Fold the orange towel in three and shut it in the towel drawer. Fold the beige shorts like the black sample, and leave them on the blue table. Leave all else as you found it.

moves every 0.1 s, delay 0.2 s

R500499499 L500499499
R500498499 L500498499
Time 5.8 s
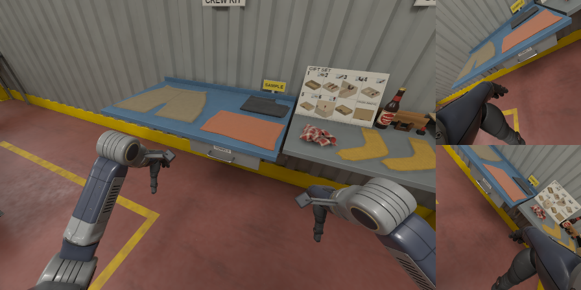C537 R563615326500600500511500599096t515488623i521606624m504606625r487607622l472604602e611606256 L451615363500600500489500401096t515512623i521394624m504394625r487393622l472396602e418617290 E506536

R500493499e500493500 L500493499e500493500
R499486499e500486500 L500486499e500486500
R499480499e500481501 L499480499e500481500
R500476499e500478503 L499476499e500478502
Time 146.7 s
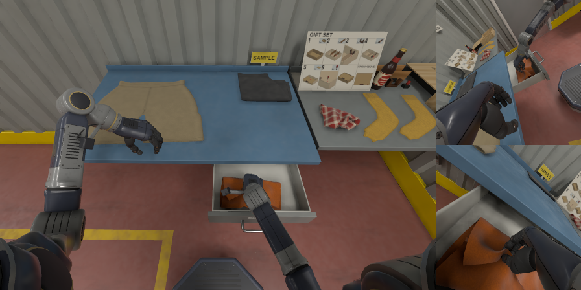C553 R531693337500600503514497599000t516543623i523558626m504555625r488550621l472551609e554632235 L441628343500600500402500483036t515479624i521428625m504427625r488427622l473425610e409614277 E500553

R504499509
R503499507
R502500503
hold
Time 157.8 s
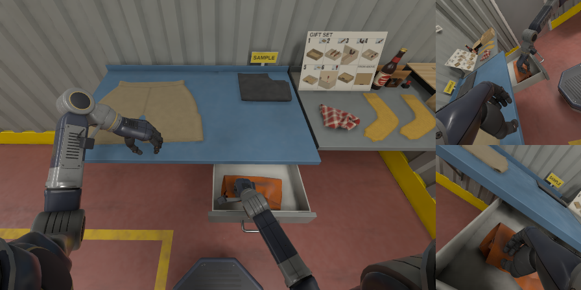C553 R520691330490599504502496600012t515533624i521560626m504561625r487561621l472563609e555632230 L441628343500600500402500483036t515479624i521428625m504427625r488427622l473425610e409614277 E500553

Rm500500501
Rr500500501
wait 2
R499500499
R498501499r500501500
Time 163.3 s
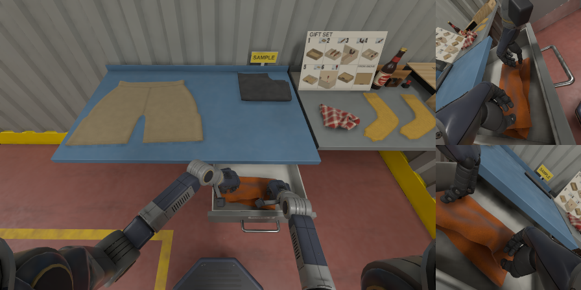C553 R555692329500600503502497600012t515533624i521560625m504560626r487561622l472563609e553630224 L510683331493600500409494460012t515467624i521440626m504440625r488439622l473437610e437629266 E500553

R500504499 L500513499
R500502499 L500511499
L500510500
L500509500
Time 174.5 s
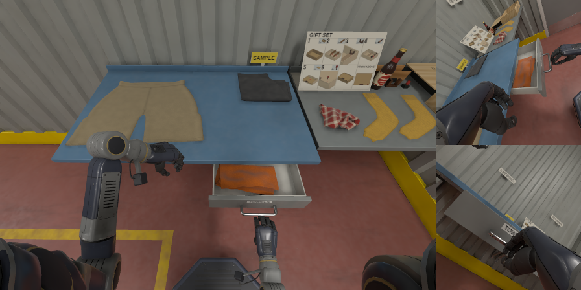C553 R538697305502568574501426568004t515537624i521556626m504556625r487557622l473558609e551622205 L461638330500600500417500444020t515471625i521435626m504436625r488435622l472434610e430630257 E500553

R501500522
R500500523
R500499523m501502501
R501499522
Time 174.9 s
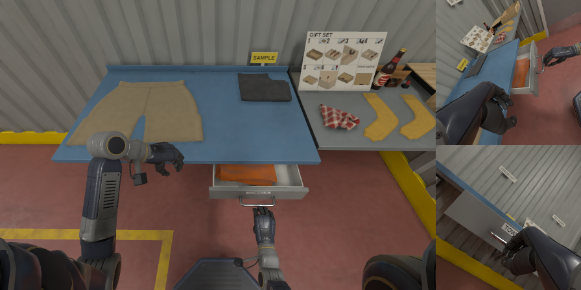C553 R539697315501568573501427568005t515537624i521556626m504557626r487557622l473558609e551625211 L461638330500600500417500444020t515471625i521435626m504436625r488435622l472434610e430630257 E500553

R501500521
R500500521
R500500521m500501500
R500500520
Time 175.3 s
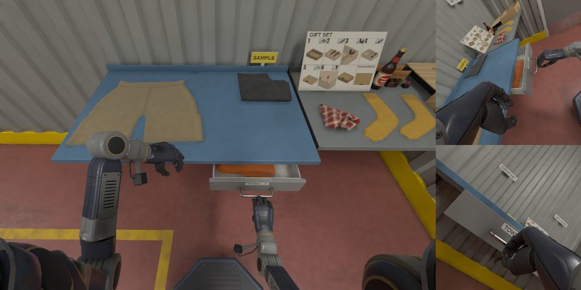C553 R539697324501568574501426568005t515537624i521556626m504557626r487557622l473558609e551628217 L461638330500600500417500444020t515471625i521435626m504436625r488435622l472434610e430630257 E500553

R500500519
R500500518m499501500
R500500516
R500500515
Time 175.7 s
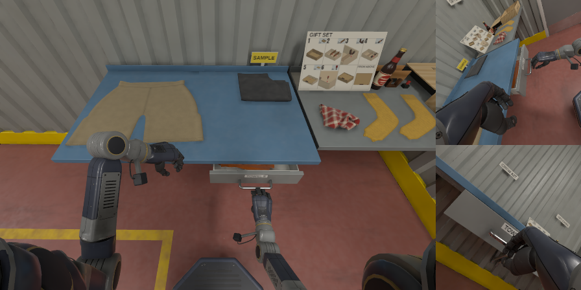C553 R539697333502568574501426568005t515537624i521556626m504557625r487557622l473558609e551630223 L461638330500600500417500444020t515471625i521435626m504436625r488435622l472434610e430630257 E500553

R501500514m500501501
R501500512
R501500511
R501500509
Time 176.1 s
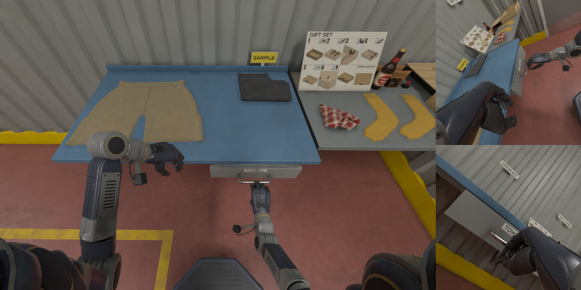C553 R539697340502568573501427568005t515537624i521556626m504557625r487557622l473558609e552631229 L461638330500600500417500444020t515471625i521435626m504436625r488435622l472434610e430630257 E500553

R500500508
R500499506
R500500503
hold
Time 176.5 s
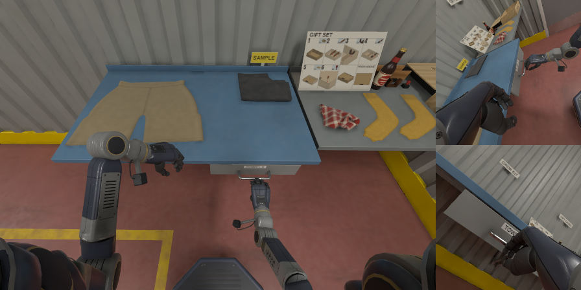C553 R539697345502568573501426568004t515537624i521556626m504556625r487557622l473558609e552632233 L461638330500600500417500444020t515471625i521435626m504436625r488435622l472434610e430630256 E500553

hold
R500500501
R500500502
R500500503
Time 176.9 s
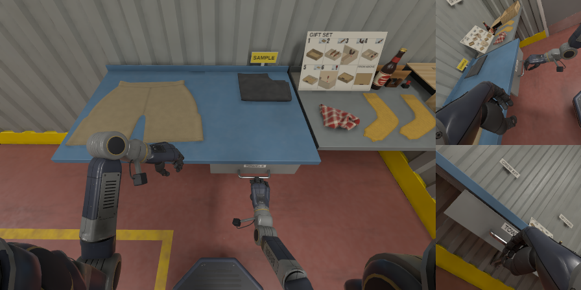C553 R539697345502568573501427568004t515537624i521556626m504556625r487557622l473558609e552632233 L461638330500600500417500444020t515471625i521435626m504436625r488435622l472434610e430630256 E500553

R500500504
R500500504
R500500504
R500500504
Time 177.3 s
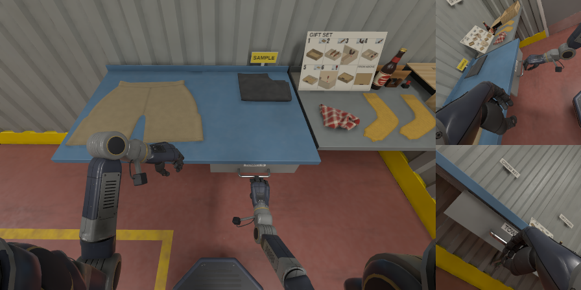C553 R539697347502568574501426568004t515537624i521556626m504556625r487557622l473558609e552632235 L461638330500600500417500444020t515471625i521435626m504436625r488435622l472434610e430630256 E500553

R500500504
hold
Rm500505502
Rm500506502
hold
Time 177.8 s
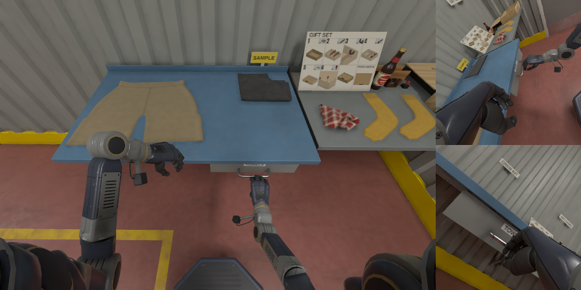C553 R539697348502567574501426567003t515537624i521556626m504553624r487557622l473558609e552633236 L461638330500600500417500444020t515471625i521435626m504436625r488435622l472434610e430630257 E500553

Rm500507503
Rm500508503
hold
R500501503m500508503
Rm500509504
Re505501503
Rm499509504
Rm499509503
hold
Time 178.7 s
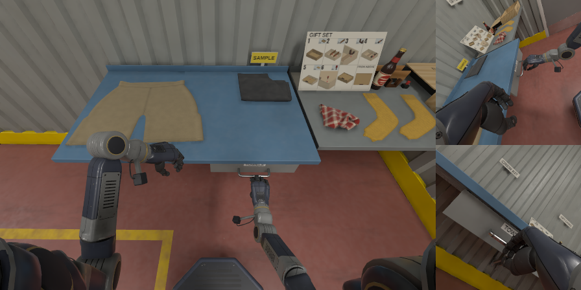C553 R540697348502567574501426567004t515537624i521556626m504555625r487557622l473558609e553632236 L461638330500600500417500444020t515471625i521435626m504436625r488435622l472434610e430630257 E500553

Re503500504
hold
Rm499510504
hold
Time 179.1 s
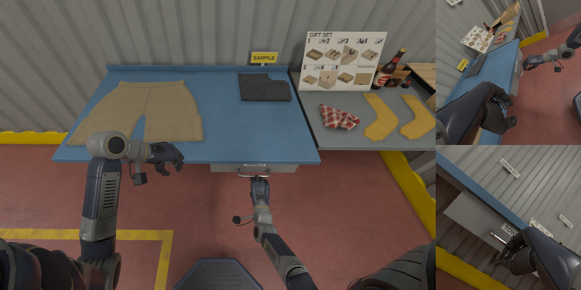C553 R539697348502568574501426568004t515537624i521556626m504555625r487557622l473558609e554633236 L461638330500600500417500445020t515471625i521435626m504436625r488435622l472434610e430630257 E500553

Re503500503
R501500503t500494500i500506500m500517503r500506500l500506500 Lt500505500i500495500m500495501r500494500l500494500
R501500500499500500500t500486500i500514500m500525502r500514500l498514500 L501500502t500510500i500490500m500490501r500490500l500490500
R501499496t500483500i500517500m500533501l500513500 L501500504m500491500r500491500
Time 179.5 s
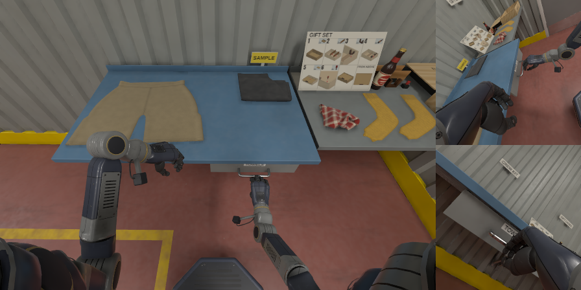C553 R539697348502568574501426568004t515537624i521556626m504555625r487557622l473559609e556632237 L461638330500600500417500444021t515471625i521435626m504435625r488435622l472433610e430630257 E500553

R500497493499499500500m500531500r500510500l500511500 L501499505
R499496491m500526500r500507500l501507500 L501499506
R499495489499499499500 L501499506
R499496486m500510500e516496491 L501499506
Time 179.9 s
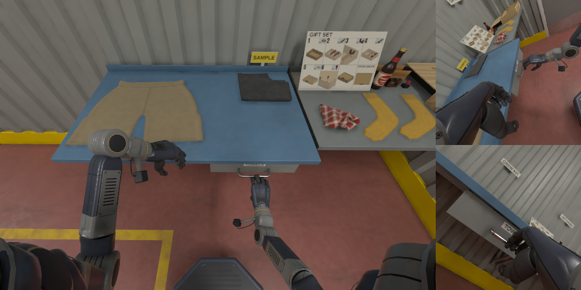C553 R539697344502569573501427569041t515520624i521573626m504578624r487571622l472574609e559632234 L461638332499600500417499444040t515480625i521426626m504426625r488426622l472424610e429630258 E500553

R500496483499499499500m500491501 L501498507501500500500
R500496481499499499500m500484501 L502498508
R500495481498499499500m500484500 L502499509
R499494483498498499500 L502498510
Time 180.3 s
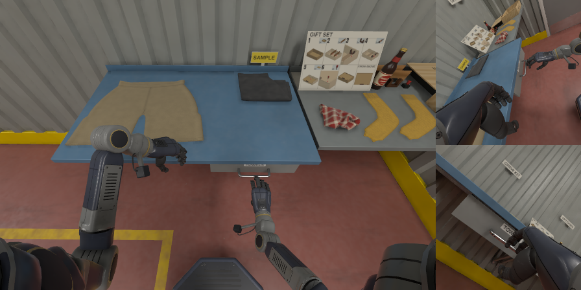C553 R539696338502570572499428570047t515519624i521574626m504587625r487575622l473577609e565630230 L462638335500600500417500445040t515481625i521425626m504426625r488425622l472424610e427629260 E500553

R499493485498497498500 L502498510
R499492487497496497500 L502498511501501500500
R498490489495493496500 L502499512
R498487490494491495500 L502498513
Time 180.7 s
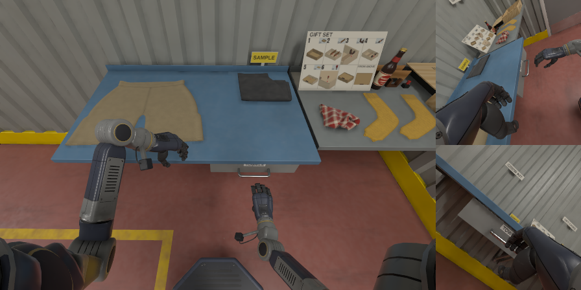C553 R538693331501572569494431572041t515519624i521574626m504575625r487575622l473577609e570628224 L463637340500600500417500445040t515481625i521425626m504426625r488425622l472424610e425627265 E500553

R497484490493490494500 L502498513
R496482490492489494500 L502498514
R494480490492489493500 L502498514
R493477490492489493500 L502498514501501500500
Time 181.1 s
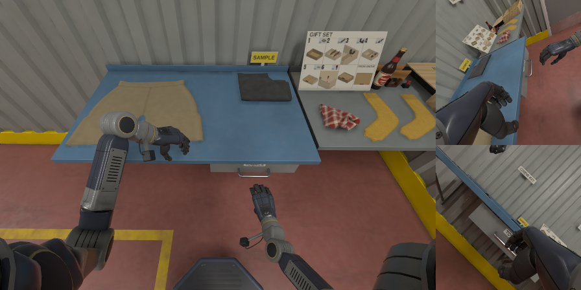C553 R537688326498579561479440577041t515519624i521574626m504575625r487575622l473577609e576624217 L463637346499600501416500445040t515481625i521425626m504426625r488425622l472424610e423625270 E500553

R492475491492488494500 L502498515
R491474492492487494500 L502498516
R490473493492487493500 L503498515501500500500
R490473494492487493500 L503498516
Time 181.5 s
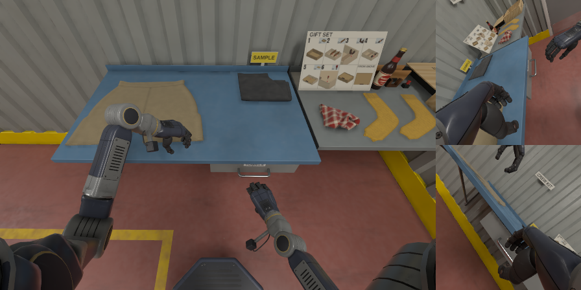C553 R534678322497586551459453578041t515519624i521574626m504575625r487575622l473577609e573620209 L464636353499600501416500446040t515481625i521425626m504426625r488425622l472424610e422622276 E500553

R491473495491487493500e478506503 L502498516
R491475496491487493500e485508511 L502498516501501500500
R492477497491487493500 L503498516
R493478498492487494500 L503498516
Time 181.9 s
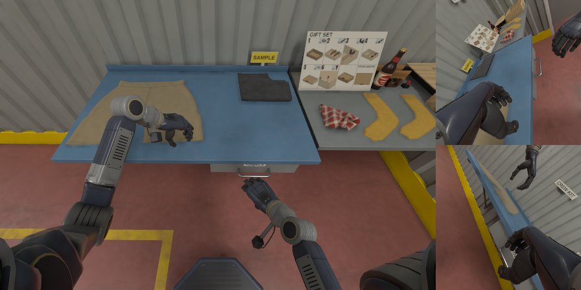C553 R530666320498592539440468573041t515519624i521574626m504575625r487575622l473577609e561622205 L466635361499600502416500446040t515481625i521425626m504426625r488425622l472424610e421618282 E500553

R494480499493486495500 L503498516
R493481499494485497500 L503497516501500500500
R492481499495484498500 L503497515
R493482498495484498500 L502497515501501500500
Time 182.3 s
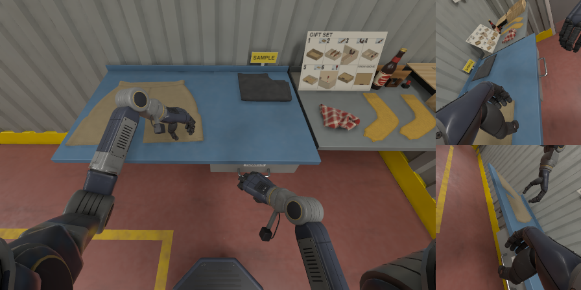C553 R527657319500596528424481562041t515519624i521574626m504575625r487575622l473577609e559626214 L467635368499600502415501447040t515481625i521425626m504426625r488425622l472424610e422614288 E500553

R493482498495485498500 L502498515
R493483499495486498500 L503498514
R493484500495486498500 L503498514
R494485500495486498500 L502497513501500500500
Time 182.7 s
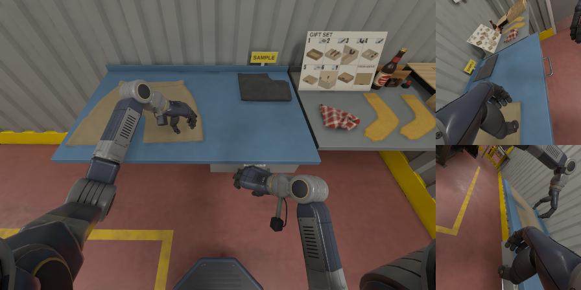C553 R524649318497598521411488543041t515519624i521574626m504575625r487575622l473577609e556631227 L468634375499600503415501448040t515481625i521425626m504426625r488425622l472424610e423610293 E500553

R494485499495487498500 L502498512
R495486499496487498500 L502498512e501489511
R495487499496488498500 L503498512501501501500
R495488499496489498500 L502498511
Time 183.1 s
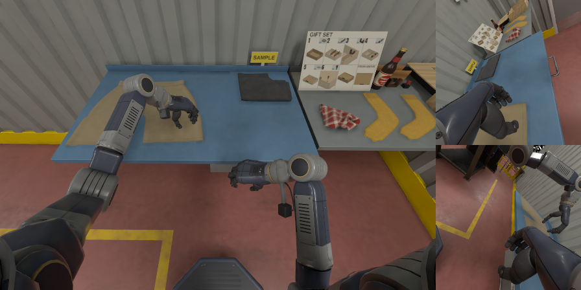C553 R521643318496599514403493525041t515519624i521574626m504575625r487575622l473577609e551633241 L469634381499600503415501448040t515481625i521425626m504426625r488425622l472424610e425606298 E500553

R495489500496489498500 L502498510
R495490500496490499500 L502498509
R495490499497491499500 L501498509
R495490499498491499500e502496520 L501498508
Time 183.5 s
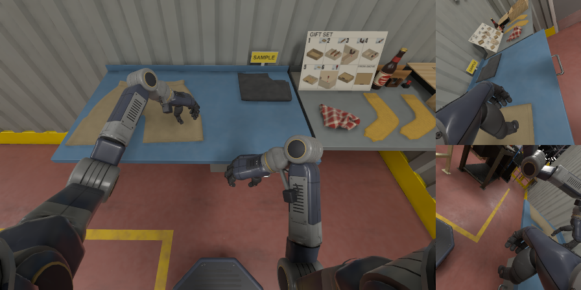C553 R519638318497600507400497508041t515519624i521574626m504575625r487575622l473577609e547632253 L470633387499600504414501449040t515481625i521425626m504426625r488425622l472424610e426601302 E500553

R495491500498492499500e514496519 L502498507501500500500
R498494500497494499500e522496517 L502498506
R499495499498494499500e520496515 L502498505
R498495499498494499500e515496513 L501499505
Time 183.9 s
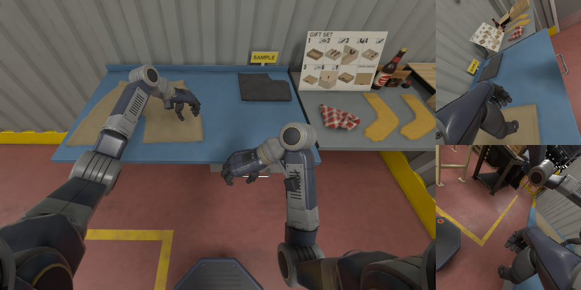C553 R517634318499600504400499495041t515519624i521574626m504575625r487575622l473577609e549631262 L470633391499600505414501449040t515481625i521425626m504426625r488425622l472424610e428598305 E500553

R497496498498496500500e510496511 L501499504
R498497499499497500500e507497508 L500499502
Re504499505 L500499500
hold
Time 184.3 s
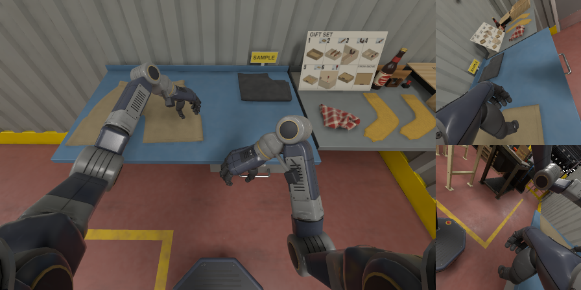C553 R516633318500600500401500488041t515519624i521574626m504575625r487575622l473577609e556629267 L471633393499600505414501449040t515481625i521425626m504426625r488425622l472424610e429596307 E500553

R500499499
hold
hold
hold
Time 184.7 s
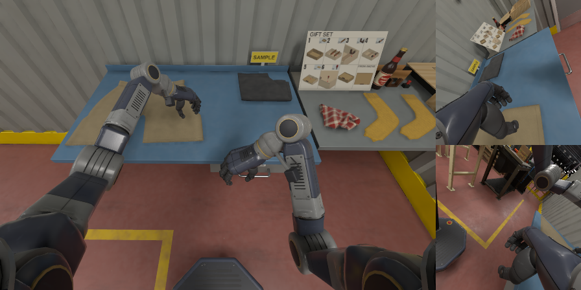C553 R516632318500600500401500487041t515519624i521574626m504575625r487575622l473577609e557629268 L471632393498600505414501449040t515481625i521425626m504426625r488425622l472424610e429596307 E500553

B502502499
B507507497
B514513494
B521519492
B528525489
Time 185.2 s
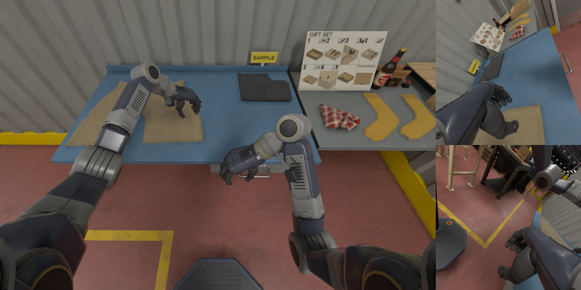C553 R515632318499600501401499487041t515519624i521574626m504575625r487575622l473577609e556629269 L470632394498600505414501449040t515481625i521425626m504426625r488425622l472424610e428596308 E500553

B533530487
B538534485
B542537483
B546541481
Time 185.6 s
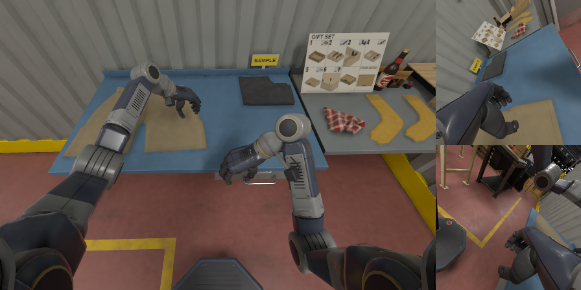C553 R515632319499600500401500487041t515519624i521574626m504575625r487575622l473577609e556629269 L471632394498600505414501449040t515481625i521425626m504426625r488425622l472424610e429595308 E500553

B548543480
B550545479
B551545479
B552546479
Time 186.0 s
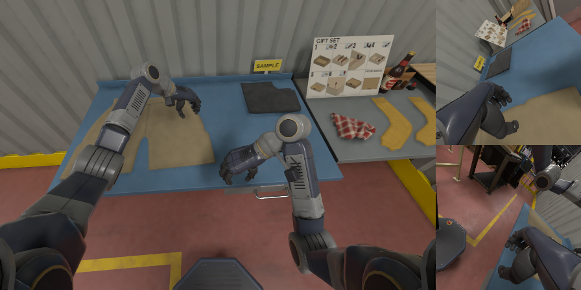C553 R515632318500600500401500487041t515519624i521574626m504575625r487575622l473577609e556629269 L471632394498600505414501449040t515481625i521425626m504426625r488425622l472424610e429596307 E500553

B550545480
B548543481
B545540482
B542537483
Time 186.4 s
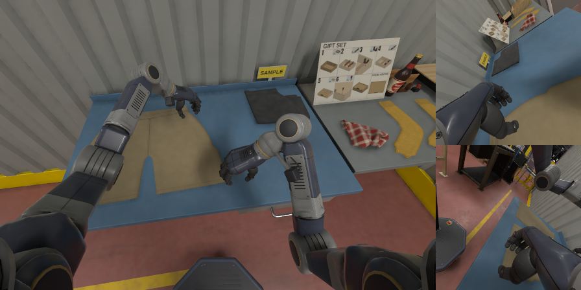C553 R516632318500600500401500487041t515519624i521574626m504575625r487575622l473577609e557629268 L471632393499600505414501449040t515481625i521425626m504426625r488425622l472424610e429596307 E500553

B537533485
B532529487
B526524489
B520518491
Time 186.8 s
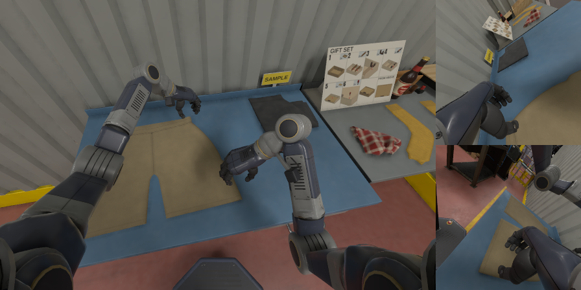C553 R516632318500600500401500487041t515519624i521574626m504575625r487575622l473577609e557629268 L471633393499600505414501449040t515481625i521425626m504426625r488425622l472424610e430596306 E500553

B514512494
B507506497
hold
hold
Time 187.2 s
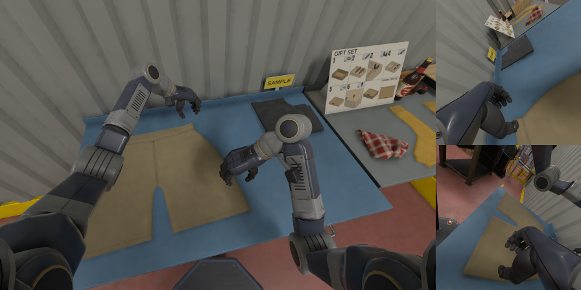C553 R516632317500600500401500487041t515519624i521574626m504575625r487575622l473577609e557629267 L471633393499600505414501449040t515481625i521425626m504426625r488425622l472424610e430596306 E500553

hold
hold
hold
hold
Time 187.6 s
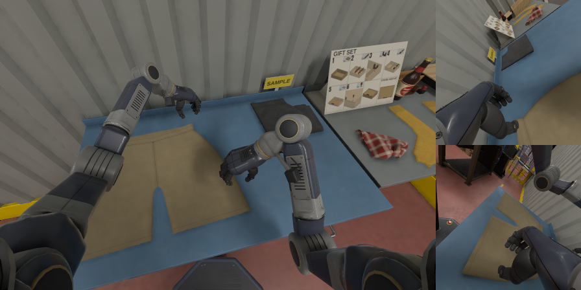C553 R515632318500600500401500487041t515519624i521574626m504575625r487575622l473577609e556629269 L471632393498600505414501449040t515481625i521425626m504426625r488425622l472424610e429596307 E500553

hold
hold
hold
hold
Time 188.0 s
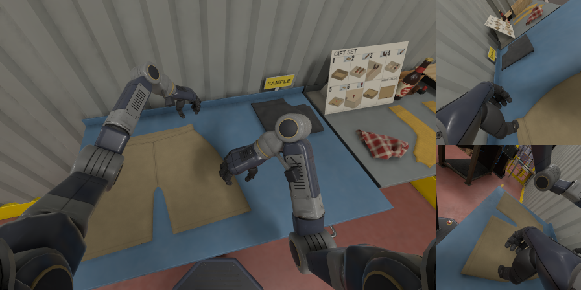C553 R516632318500600500401500487041t515519624i521574626m504575625r487575622l473577609e557629268 L471632393499600505414501449040t515481625i521425626m504426625r488425622l472424610e429596307 E500553

R500502499 L500502499
R500509499e500509501 L500509499e501508501
R500518499e500518502 L501517499e501517501
R500523499e500522501 L501523499e501522501
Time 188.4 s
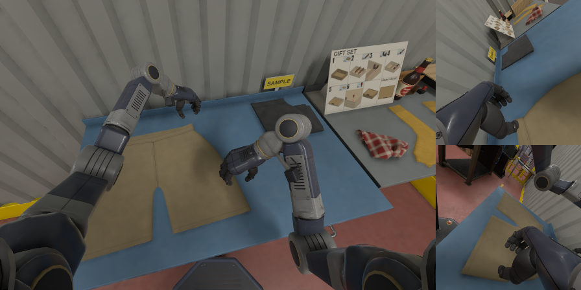C553 R516632318500600500401500487041t515519624i521574626m504575625r487575622l473577609e556629268 L471633393498600505414501449040t515481625i521425626m504426625r488425622l472424610e429596307 E500553

R500524500e500521499 L500523499e502521501
R501523499e500520499 L500522498e502520500
R501518499e500519502 L500517498e501518501
R500509499e500515506 L500509499e500513502
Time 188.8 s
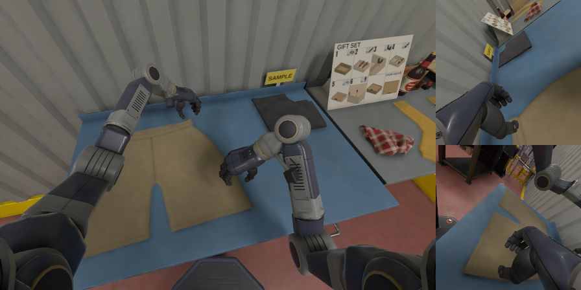C553 R515633318500600500401500487041t515519624i521574626m504575625r487575622l473577609e556629267 L471634393498600505414501449040t515481625i521425626m504426625r488425622l472424610e429596307 E500553

hold
hold
hold
hold
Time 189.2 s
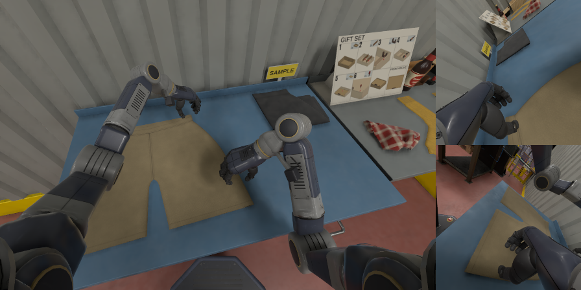C553 R516632318500600500401500487041t515519624i521574626m504575625r487575622l473577609e556628269 L471632393498600505414501449040t515481625i521425626m504426625r488425622l472424610e429596307 E500553

hold
R501502498 L501502498
R501504497 L501503497
R500506497 L500505496
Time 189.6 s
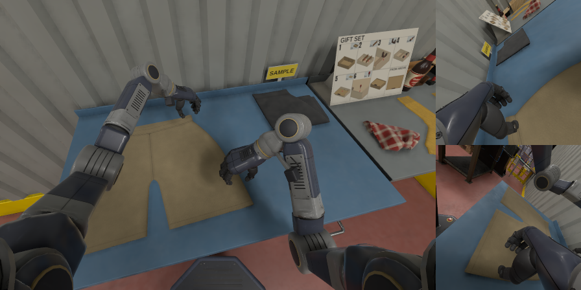C553 R515632318500600500401500487041t515519624i521574626m504575625r487575622l473577609e556629268 L471632393498600505414501449040t515481625i521425626m504426625r488425622l472424610e429596307 E500553

R500507496 L499506496
R501509496 L499509495
R501510496 L500510495
R501512496 L500511496499500500500
